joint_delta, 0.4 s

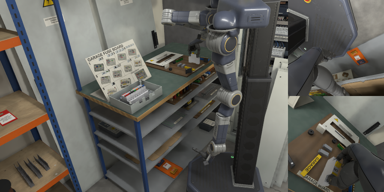R joints 22 87 119 125 -40 -91 -129, 219 -464 966, 0 0 -100, 89 -46 0, 25, tips 15 18 124, 14 72 125, 7 44 68, -10 41 60, -21 40 54. L joints 38 -9 2 16 70 -37 46, 170 91 513, 72 -58 -38, 49 5 87, 96, tips 15 12 123, 21 -106 124, 4 -106 125, -13 -107 122, -28 -104 102. Torso joints 662. Base. Camera 162 1231 1616, 23 -84 -50, -97 -21 -10

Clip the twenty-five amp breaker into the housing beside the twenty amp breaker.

R441564390544367426477485t501515497i502483496m500500496r500501497l500501497 L498496498508498499508500 T499 B500500500
